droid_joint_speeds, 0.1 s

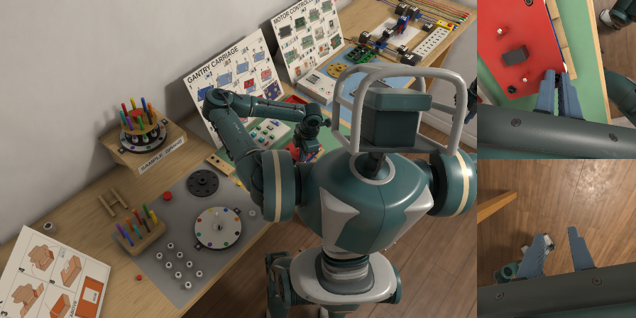R joints 101 73 -103 77 -86 88 -159, 458 -520 975, 0 1 -100, -30 -95 -1, 30. L joints 93 28 -105 118 86 -77 -166, 354 65 912, 2 0 -100, -97 -23 -1, 7. Torso joints 401. Base. Camera -473 318 1946, 62 -2 -78, -3 -100 0

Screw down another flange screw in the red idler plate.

[0.01, 0.01, 0.00, 0.01, 0.00, 0.00, 0.01, 0.72, 0.00, 0.01, 0.00, 0.01, -0.01, -0.01, 0.16, 1.00, 0.000, 0.000, 0.000, 0.00]
